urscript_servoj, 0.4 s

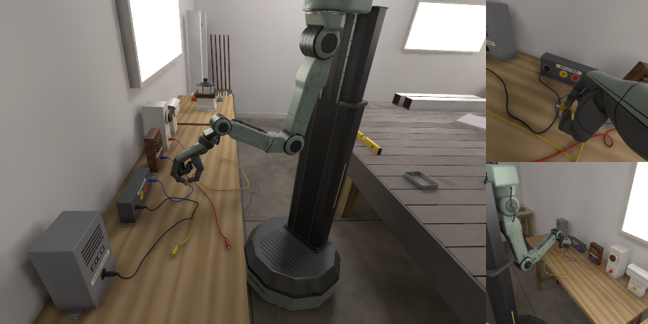R joints 17 4 112 2 -74 29, 608 -117 68, 22 27 -94, 77 -64 0, 0, tips 23 42 129, 26 66 131, 8 54 75, -13 52 68. Torso joints 651. Base. Camera 965 644 627, -56 -67 -49, -78 62 4
servoj([0.3000, 0.0664, 1.9550, 0.0322, -1.2987, 0.5130])
rq_move(255)
set_thumb([0.023, 0.042, 0.129])
set_index([0.026, 0.066, 0.131])
set_middle([0.008, 0.054, 0.075])
set_ring([-0.013, 0.052, 0.068])
set_torso([0.651])
set_base([0.000, 0.000, 0.0000])

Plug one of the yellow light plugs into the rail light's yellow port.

servoj([0.4681, 0.0203, 2.0077, -0.0150, -1.3054, 0.5646])
set_thumb([0.024, 0.050, 0.125])
set_index([0.026, 0.058, 0.126])
set_base([0.000, 0.000, -0.0001])
